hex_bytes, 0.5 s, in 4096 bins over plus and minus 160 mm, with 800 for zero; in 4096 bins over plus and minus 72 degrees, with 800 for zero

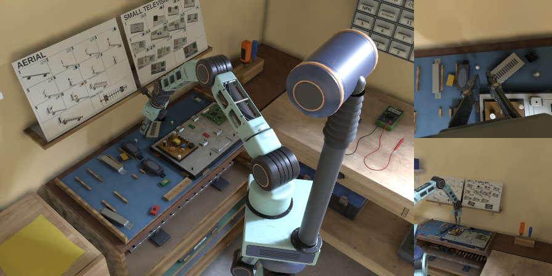R -252 1203 1368, -36 92 18, 49 2 87, 20. Base. Camera 1299, 1 68 74, 100 -1 0

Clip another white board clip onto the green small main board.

95475397A8088927B5DB9800800800
